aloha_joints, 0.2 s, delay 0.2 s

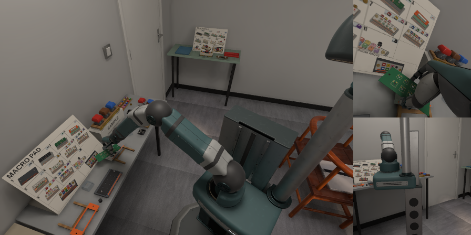R joints 79 55 85 2 18, 220 -665 820, 19 -2 -98, -5 -100 1, 34, tips 16 12 125, 15 79 126, 6 44 67. Torso joints 617. Base. Camera 458 103 1691, -56 -51 -65, -68 74 1
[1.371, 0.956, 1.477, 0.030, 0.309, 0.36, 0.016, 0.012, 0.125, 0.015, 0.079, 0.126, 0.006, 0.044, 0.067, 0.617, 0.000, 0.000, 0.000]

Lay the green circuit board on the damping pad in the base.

[1.374, 0.955, 1.478, 0.030, 0.308, 0.20, 0.016, 0.018, 0.125, 0.015, 0.074, 0.125, 0.006, 0.044, 0.068, 0.617, -0.006, 0.000, 0.014]
